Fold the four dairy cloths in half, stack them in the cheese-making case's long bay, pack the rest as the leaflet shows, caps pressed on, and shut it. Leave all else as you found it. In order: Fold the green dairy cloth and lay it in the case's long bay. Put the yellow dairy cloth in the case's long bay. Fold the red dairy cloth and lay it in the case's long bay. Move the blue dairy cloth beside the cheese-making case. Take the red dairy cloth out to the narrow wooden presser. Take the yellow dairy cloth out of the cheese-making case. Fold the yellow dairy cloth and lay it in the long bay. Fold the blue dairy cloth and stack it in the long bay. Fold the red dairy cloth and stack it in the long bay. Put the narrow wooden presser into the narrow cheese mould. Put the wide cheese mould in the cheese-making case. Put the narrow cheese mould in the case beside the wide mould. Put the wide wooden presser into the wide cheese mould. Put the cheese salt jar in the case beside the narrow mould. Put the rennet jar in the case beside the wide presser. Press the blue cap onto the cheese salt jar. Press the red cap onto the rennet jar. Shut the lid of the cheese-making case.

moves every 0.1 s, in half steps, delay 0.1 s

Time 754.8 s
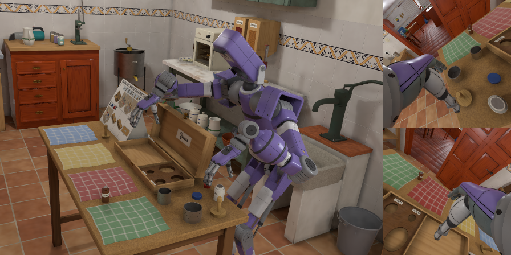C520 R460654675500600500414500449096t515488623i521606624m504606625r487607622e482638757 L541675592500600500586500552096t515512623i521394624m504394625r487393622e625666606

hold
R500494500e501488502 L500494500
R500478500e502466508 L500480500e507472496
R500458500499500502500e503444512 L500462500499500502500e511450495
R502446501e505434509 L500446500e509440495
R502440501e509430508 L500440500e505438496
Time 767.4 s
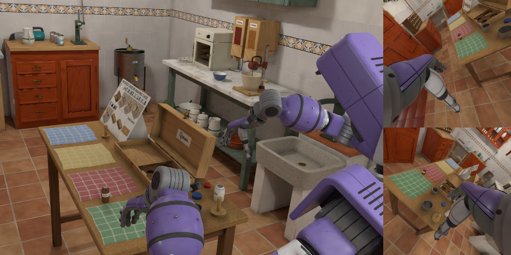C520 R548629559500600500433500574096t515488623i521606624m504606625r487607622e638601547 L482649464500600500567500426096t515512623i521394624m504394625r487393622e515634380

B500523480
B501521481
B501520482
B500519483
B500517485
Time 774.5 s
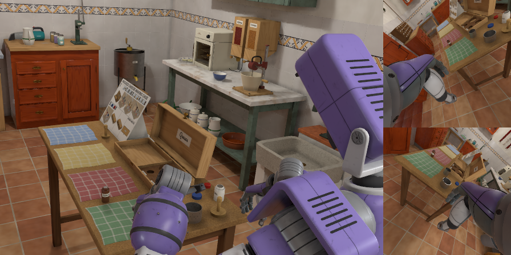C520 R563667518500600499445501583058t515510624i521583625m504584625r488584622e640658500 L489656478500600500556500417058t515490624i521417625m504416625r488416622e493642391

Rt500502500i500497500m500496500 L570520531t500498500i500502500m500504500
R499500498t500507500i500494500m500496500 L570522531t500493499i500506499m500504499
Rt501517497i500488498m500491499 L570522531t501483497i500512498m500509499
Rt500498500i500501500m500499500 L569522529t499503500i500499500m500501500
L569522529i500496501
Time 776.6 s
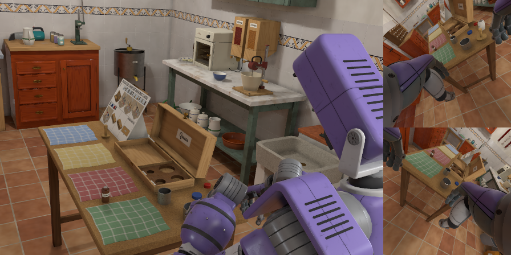C520 R562667517500600500447500585047t515516624i521578625m504578625r488579622e639658498 L524667493500600500554500416048t514485624i521422626m504422625r488421622e505656415

B500512488
B500513487
B501515486
B501517485
B501518482
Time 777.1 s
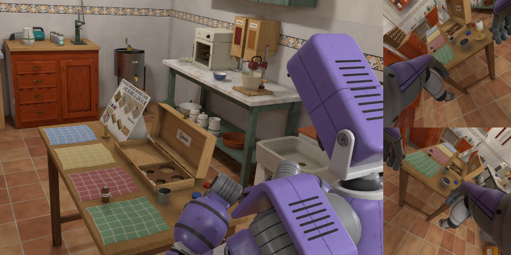C520 R560667515500600500451500587047t515516624i521578625m504578625r488579622e637658493 L521667493500600500550500413048t514485624i521422626m504422625r488421622e499656416

B501519481
B501521480
B501522480
B501523478
B501524477
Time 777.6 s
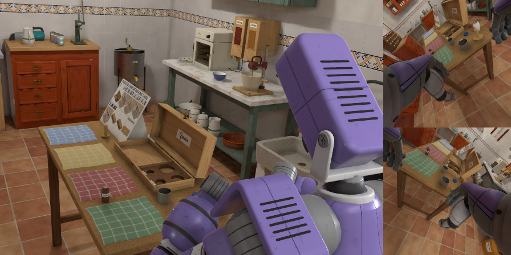C520 R558667513500600500457500590047t515516624i521578625m504578625r488579622e633658485 L517667493500600500543500410048t514485624i521422626m504422625r488421622e490656418

B501526475
B501527474
B502529473
B502529473
L500500500 B502530471
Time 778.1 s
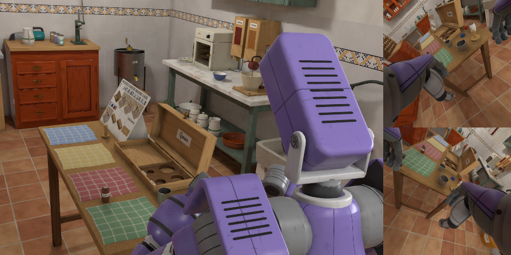C520 R555667509500600500466500594047t515516624i521578625m504578625r488579622e627658475 L512667494500600500535500406048t514485624i521422626m504422625r488421622e478656421

B502531469
B502533468
B502534468
B502535467
B502536466
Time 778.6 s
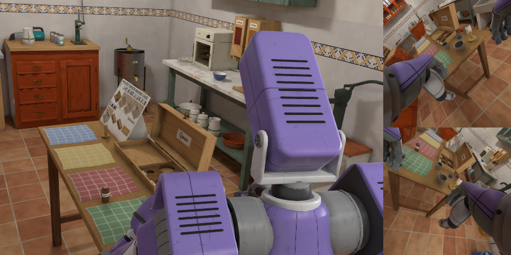C520 R551667506500600500477500597047t515516624i521578625m504578625r488579622e619658464 L507667495500600500524500403048t514485624i521422626m504422625r488421622e465656427

B502536466
B502537464
B502538464
B502538464
B503539462
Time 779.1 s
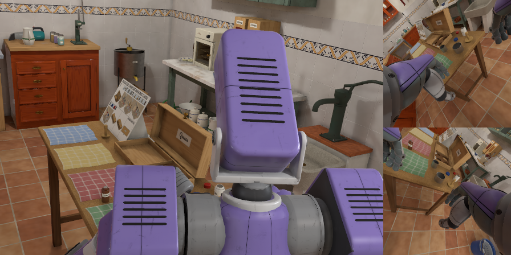C520 R545667502500600500489500599047t515516624i521578625m504578625r488579622e607658452 L501667498500600500511500401048t514485624i521422626m504422625r488421622e450656435

B503540462
B502540462
B502541461
B503541460
B503542460
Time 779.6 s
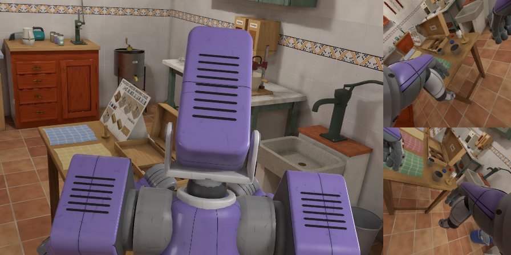C520 R539667499500600500504500600047t515516624i521578625m504578625r488579622e594658441 L494667501500600500497500400048t514485624i521422626m504422625r488421622e435656446

B503541461
B503542460
B503542460
B502543459
B502542460
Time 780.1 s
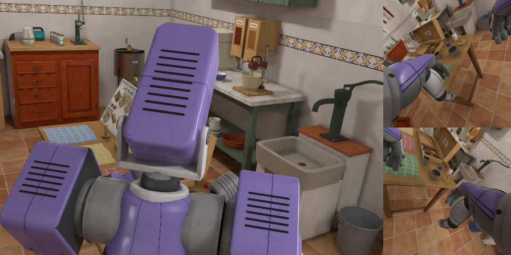C520 R532667497500600500518500598047t515516624i521578625m504578625r488579622e578658432 L488667506500600500482500402048t514485624i521422626m504422625r488421622e422656460

B503542459
B503543459
B503543459
B503542460
B503542460
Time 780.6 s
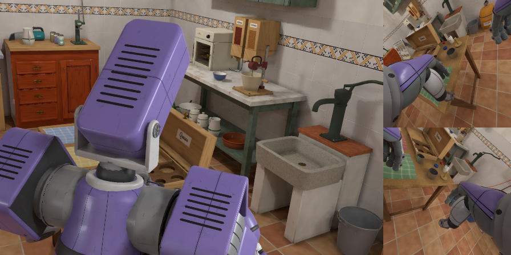C520 R525667496500600500533500594047t515516624i521578625m504578625r488579622e560658424 L483667511500600500467500405048t514485624i521422626m504422625r488421622e410656476

B502541461
B502540461
B503541461
B503541461
B503540463
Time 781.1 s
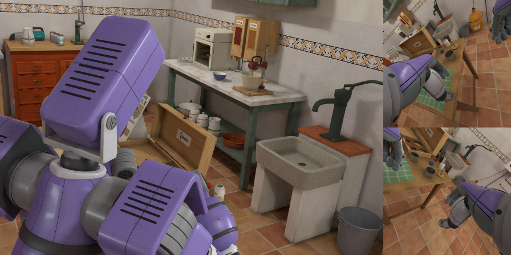C520 R518667496500600500546500589047t515516624i521578625m504578625r488579622e542658420 L478667517500600500454500411048t514485624i521422626m504422625r488421622e402656493

B502539462
B502538463
B502537464
B502537465
B502536466
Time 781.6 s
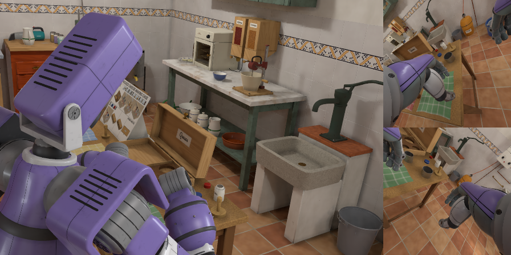C520 R511667497500600500558500581047t515516624i521578625m504578625r488579622e524658418 L475667523500600500442500418048t514485624i521422626m504422625r488421622e396656510

B502536466
B502534467
B502535467
B502533468
B502533469
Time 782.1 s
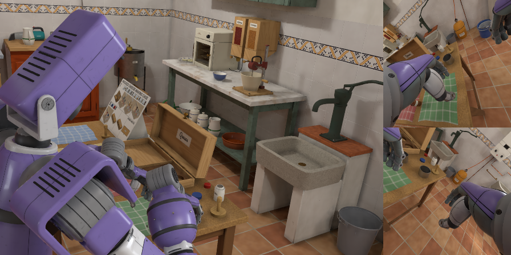C520 R506667499500600500568500574047t515516624i521578625m504578625r488579622e509658419 L473667529500600500433500426048t514485624i521422626m504422625r488421622e392656526

B502531470
B502530471
B502529473
B501528474
B501527474
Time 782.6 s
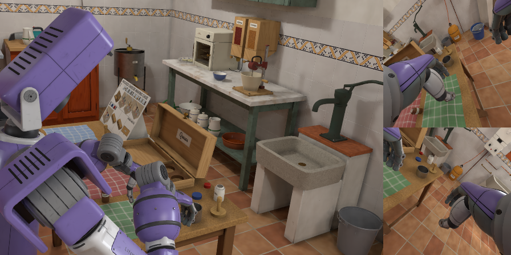C520 R501667501500600500575500566047t515516624i521578625m504578625r488579622e495658421 L471667535500600500425500434048t514485624i521422626m504422625r488421622e391656541

B501525476
B501524477
B501522479
B501521480
B501520481
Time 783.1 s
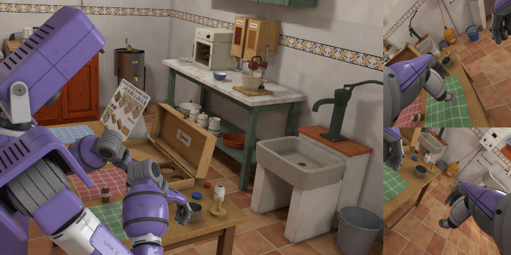C520 R497667503500600500581500559047t515516624i521578625m504578625r488579622e484658424 L471667539500600500420500441048t514485624i521422626m504422625r488421622e391656552

B501519482
B501518483
B501516484
B501515486
B500513488
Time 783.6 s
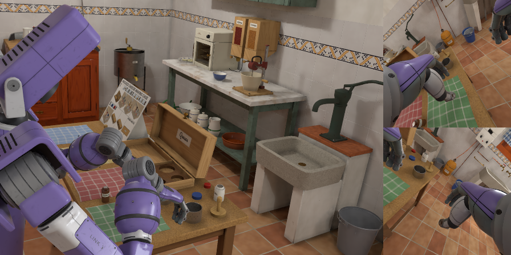C520 R495667505500600500584500554047t515516624i521578625m504578625r488579622e476658427 L470667543500600500416500446048t514485624i521422626m504422625r488421622e392656561

B500511489
B500510491
B501508492
B501507493
B500505495
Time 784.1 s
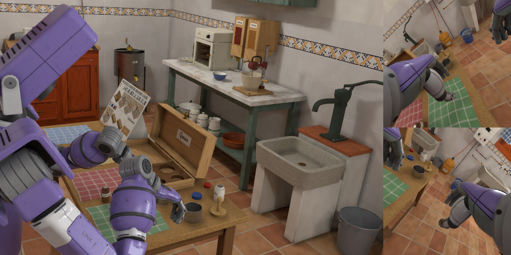C520 R493667506500600500586500551047t515516624i521578625m504578625r488579622e472658429 L470667544500600500414500449048t514485624i521422626m504422625r488421622e393656566

B500504497
B500502498
hold
hold
hold
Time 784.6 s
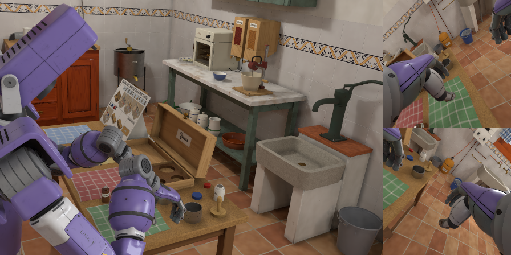C520 R493667506500600500587500550047t515516624i521578625m504578625r488579622e471658429 L470667545500600500414500450048t514485624i521422626m504422625r488421622e393656567

hold
hold
B500502500
B501506500
B501511500
B501516500
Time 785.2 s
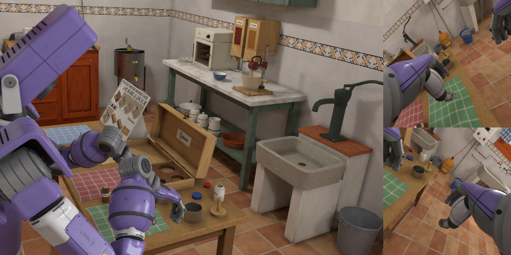C520 R493667506500600500587500550047t515516624i521578625m504578625r488579622e470658430 L470667545500600500414500450048t514485624i521422626m504422625r488421622e393656568

B502522500
B502527499
B502530499
B503533499
B503535500
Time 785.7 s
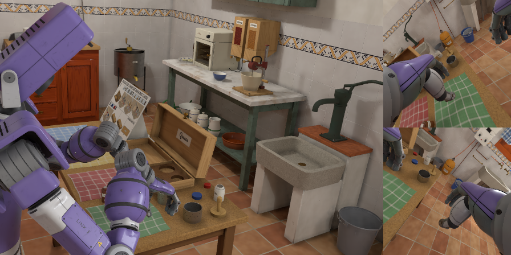C520 R488667517500600500587500550047t515516624i521578625m504578625r488579622e465658441 L465667556500600500414500450048t514485624i521422626m504422625r488421622e388656579

B503536500
B503537500
B503537499
B503537499
B503535499
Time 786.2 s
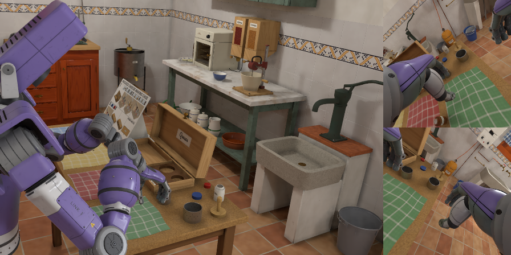C520 R479667535500600500587500550047t515516624i521578625m504578625r488579622e457658458 L457667574500600500413500450048t514485624i521422626m504422625r488421622e380656596

B503532500
B502528500
B502524500
B502520499
B501516500
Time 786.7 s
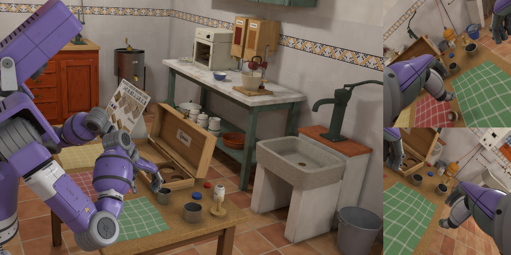C520 R472667550500600500587500550047t515516624i521578625m504578625r488579622e450658473 L450667589500600500413500450048t514485624i521422626m504422625r488421622e373656611

B501511500
hold
hold
hold
hold
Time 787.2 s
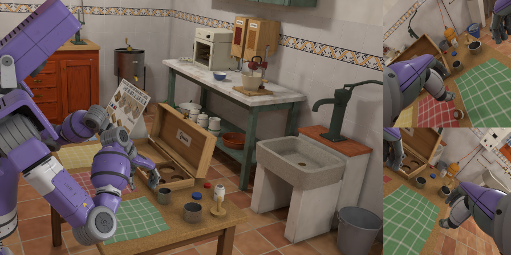C520 R470667554500600500587500550047t515516624i521578625m504578625r488579622e448658477 L448667593500600500413500450048t514485624i521422626m504422625r488421622e371656616

hold
hold
R500510500e495514504 L500510500e500514494
R499528498499500502500e488538510 L499528498499500502500e504540484
R498546499e486564517 L498546499e508566479
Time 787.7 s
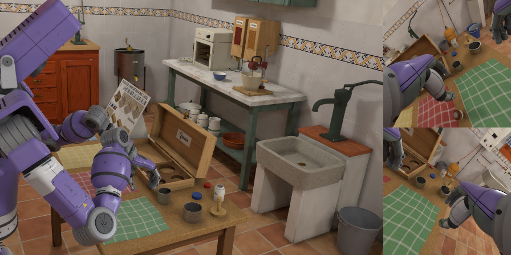C520 R470667554500600500587500550047t515516624i521578625m504578625r488579622e447659478 L448667593500600500413500450048t514485624i521422626m504422625r488421622e371656615

R498554501499500502500e487574519 L498554499499500502500e510578476
R500556500e486576517 L500556500e508580477
R500546500e491568517 L500546500e509570481
R500538500e495560518 L502538499e512562486
R500534500501500498500e495558518 L500534500501500498500e512558486
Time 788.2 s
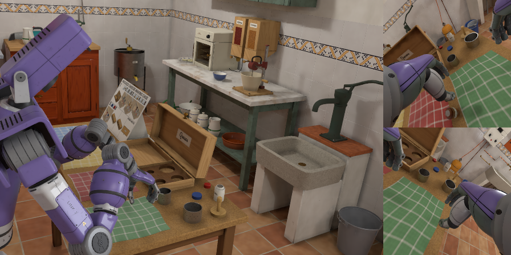C520 R470682554498600499587503550047t515516624i521578625m504578625r488579622e443677481 L447681592498600498413497450048t514485624i521422626m504422625r488421622e372675609

R501534502e495558518 L502534501e512558486
R501536502e494558521 L501536502e513560481
R502532501499500498500e492554523 L502532501502500499500e515558479
R502524499e493552527 L502524499e521554479
R502508499501500498500e493534525 L500508500501500498500e518534484
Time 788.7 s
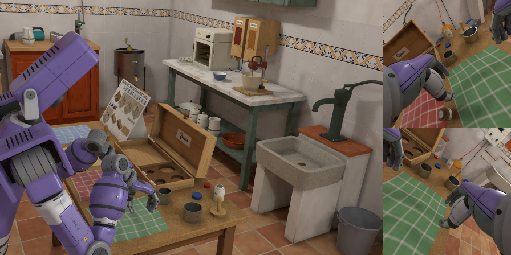C520 R470691554499600499587501550047t515516624i521578625m504578625r488579622e442692487 L448691593499600499413499450048t514485624i521422626m504422625r488421622e375691605

Re494512514
hold
hold
hold
R498510499 L499510498
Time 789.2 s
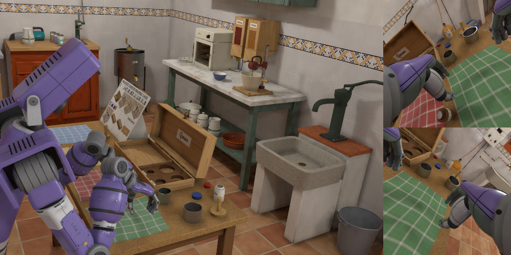C520 R470692554500600500587500550047t515516624i521578625m504578625r488579622e441697490 L448691593500600500413500450048t514485624i521422626m504422625r488421622e378695603

R493518498500502500500 L498520499
R491528497 L493528498501502502500
R488536495500502500500 L493536496
R488540493498504501500 L493542496500504500500
R488542493 L491544498
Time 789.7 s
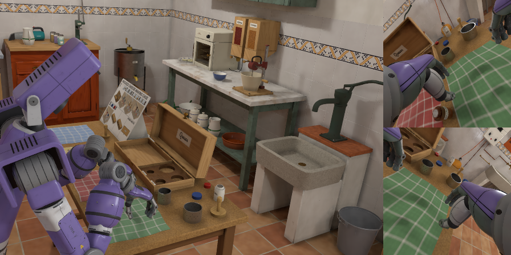C520 R469697553500600500587500549048t515516624i521578625m504578625r488579622e437698486 L447697592500600500413500451048t514485624i521422626m504422625r488421622e373697602

R491544497500502500500 L491544498500502500500
R493542496 L495544497500502500500
R495540497 L498540499
R499534498 L500532500
R500526500 L500526500
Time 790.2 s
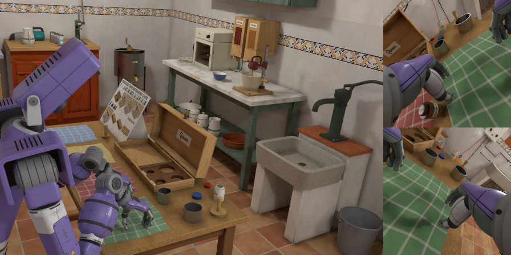C520 R466708552500600499588500547048t515516624i521578625m504578625r488579622e430700479 L445708592500600500412500453048t514485624i521422626m504422625r488421622e363699601

R500516500 L500516500
hold
hold
hold
Rt500504500i500495500m500495500r500495500 Lt501495500i500505500m500505500r500505500
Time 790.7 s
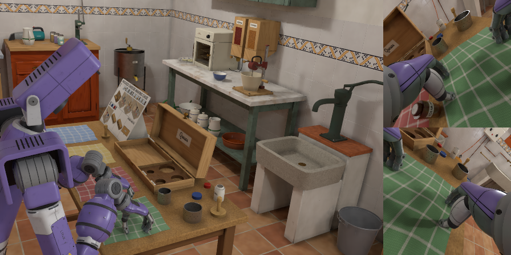C520 R466711552500600500588500547047t515516624i521578625m504578625r488579622e428701477 L445711592501600500412501453048t514485624i521422626m504422625r488421622e360699601

hold
Ri500495500r500495500 Li500505500r500505500
Rt500504500i500495500m500495500r500495500 Lt500496500i500506500m500505500r500505500
Rt500504500i500494500m500495500r500495500 Lt500496500m500505500r500505500
R498508501t500504500i500499500m500495500r500495500 Li500502499r500505500
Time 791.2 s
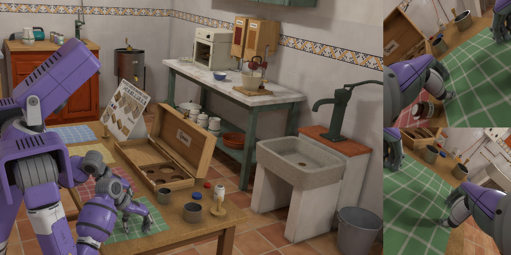C520 R467711552501600500588499547041t515518624i521577626m504573625r488572622e428701477 L446711592501600500412501453040t515480624i521423626m504427625r488428622e360699601

R498508501499500502500t500504500m500495500r500495500 L498508499t500496500m500505500r500505500
Rt500505500m500495500r500495500 Lt500496500m500505500r500505500
Rm500495500r500495500 Li500499500m500502500r500505500
Rt500506500m500499500r500495500 Lt500495500i500499501m500501500r500505500
Rr500495500 Lr500505500
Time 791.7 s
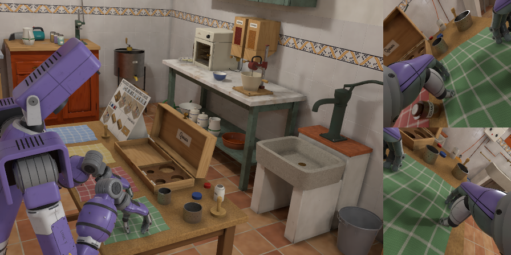C520 R467711552500600500588500547038t515520625i521577626m504569626r488564622e428701477 L446711592501600500412501453036t515478624i521424625m504430625r488436622e361699601

Rt500503500i500498500m500499500r500501500 Lt500494500r500505500
Rt501514497i500491499m500494499r500504500 Lt500494500m500501500r500505500
Rt502526492i500484497m500490497 Lt500496500r500505500
Rt504535488i500480495m500487496r500502500 Lt501486497i500509499m500505499r500492500
Rt503525490i500485495m501488496r500498500 Lt502474492i500516497m500509498r500491500
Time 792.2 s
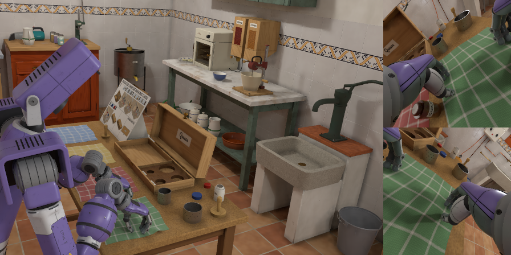C520 R467711552500600500588500547012t516538621i521566624m504566624r488565622e429701478 L445711592500600500412500453036t515477625i521423626m504429626r488443622e361699601

Rt502513495i500491497m501490498r500496500 Lt504464486i499521494m500511496
Rt498482509i500504504m500502503r500495500 Lt503474489i499520495m500509497r500499500
Rt498484509m499502504r500494500 Lt501487494i499513496m500506498r500502500
Rt498488507i500503503m499500503r500494500 Lt500494498i500508498r500503500
Rt499500502i500499501m500497501r500494500 Lt501493498i500509498m500504500r500504500
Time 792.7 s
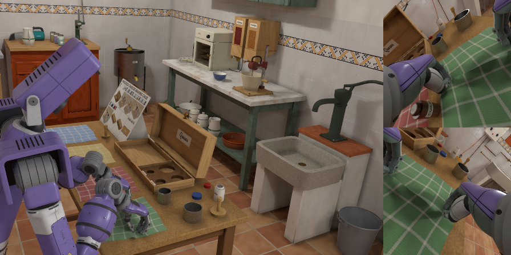C520 R466711552500600500588500547004t516539623i521559624m504558624r488560622e428701477 L445712592500600500412500453000t518447616i520440622m504442622r488435622e360699601

Rt499502501i500497501m500496501r500494500 Lt501492497i500510497m500504500r500504500
R500502500500500500500t500504500m500495500r500494500 L500500500t501491496i500511497r500504500
R500502500t500505500i500495500m500494500r500494500 Lt501490495i500513496m501504499r500504500
Rt500506500i500494500m500500499r500494499
Ri500493500 Lt501489495r500502500
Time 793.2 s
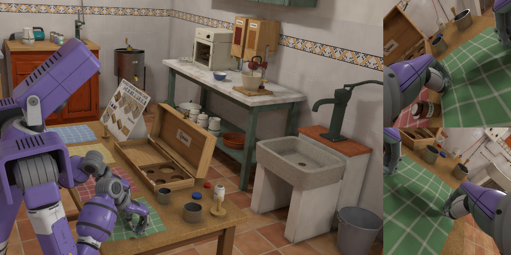C520 R467711552500600500588500547000t515542625i521556626m504553626r487551622e428701478 L445711592500600500412500453000t518447617i521440624m504445622r488441622e360699601

Rt500504500i500493499 Li499513495m500504499r500502500
Rt500493499i500503499m500503500r500507500 Lt500494498i499509498m500499501r500497501
R500500500t501490498i500508497m500508500r500512500 L502500499t498522508i499491503m499482505r500484504
R498496501t500475498i500518496m500513500r500518501 L502496499t497548509i501463503m499458504r500459502
R500492500t500475498i500520497m500516500r500517500 L502492499t497557506i501456500m500454502r500456498
